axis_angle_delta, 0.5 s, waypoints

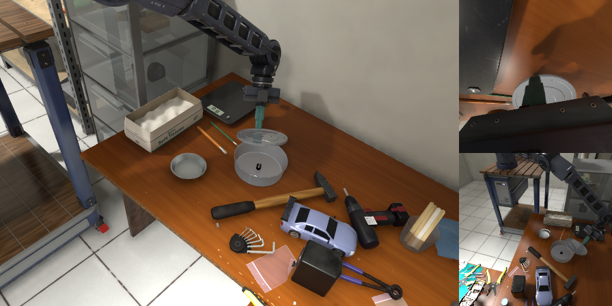R 669 689 20, 34 -37 -86, 77 63 3, 0. Camera 1084 -48 692, -41 59 -70, 76 65 10

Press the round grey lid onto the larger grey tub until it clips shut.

position: 0.2 -0.1 1.8; rotation: 0.72 0.69 -0.10 16.8; gripper: 4.0
